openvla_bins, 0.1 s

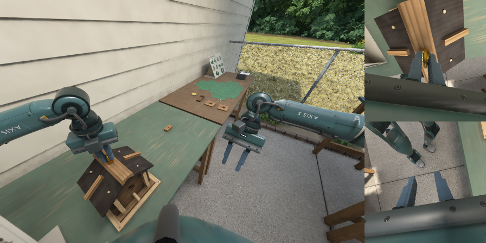R 164 141 406, -29 93 21, -81 -36 46, 34. L -253 120 410, 0 78 62, 90 -27 35, 12. Base. Head -5 38. Camera 585, 0 -79 -62

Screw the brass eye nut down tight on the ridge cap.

128 128 128 128 128 128 79 128 128 129 127 163 155 27 128 128 128 128 128
